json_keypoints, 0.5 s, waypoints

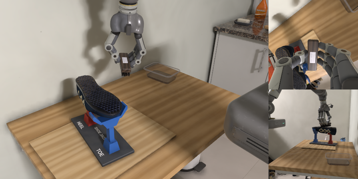R 592 146 256, 17 -2 -99, -50 -86 -7, 28, tips 0 -28 176, 30 23 178, 0 23 177, -30 24 177. Base. Camera -90 613 588, 70 -52 -49, -60 -80 -1
{"arm": {"points": [571.9, 149.1, 374.5, 604.3, 166.8, 257.8, 580.4, 125.5, 254.7], "thumb": [0.0, -27.8, 175.6], "index": [30.3, 22.9, 177.7], "middle": [0.0, 23.3, 177.2], "ring": [-30.3, 24.2, 177.2]}, "base": [0.0, 0.0, 0.000]}

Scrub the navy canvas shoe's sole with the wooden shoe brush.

{"arm": {"points": [610.7, 35.1, 346.7, 650.4, 49.4, 233.2, 641.3, 17.7, 230.8], "thumb": [0.0, -4.1, 166.3], "index": [30.3, 9.8, 173.1], "middle": [0.0, 7.6, 171.4], "ring": [-30.3, 13.9, 174.1]}, "base": [0.0, 0.0, -0.001]}
